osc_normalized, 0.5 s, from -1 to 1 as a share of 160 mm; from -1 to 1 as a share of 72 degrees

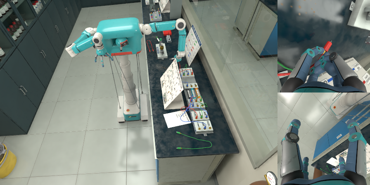R 401 -120 1290, 0 0 -100, 0 100 0, 126, tips 0 -73 123, 72 0 123, 0 72 123, -72 0 123. L 25 588 913, -53 -8 -84, -44 -82 36, 0, tips 0 -17 96, 7 0 124, 0 16 68, -8 0 124. Base. Camera 1650 225 2226, -67 -4 -74, 3 100 -8

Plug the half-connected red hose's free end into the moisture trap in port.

[0.000, 0.000, 0.000, 0.000, 0.000, 0.000, -1.00, 0.000, 0.000, 0.000, 0.000, 0.000, 0.000, 0.000, 0.000, 0.000, 0.000, 0.000, 0.000, 0.075, 0.258, 0.044, 0.368, -0.038, 0.013, 1.00, 0.000, 0.000, 0.000, 0.000, 0.000, 0.000, 0.000, 0.000, 0.000, 0.000, 0.000, 0.000, 0.000, 0.000, 0.000]
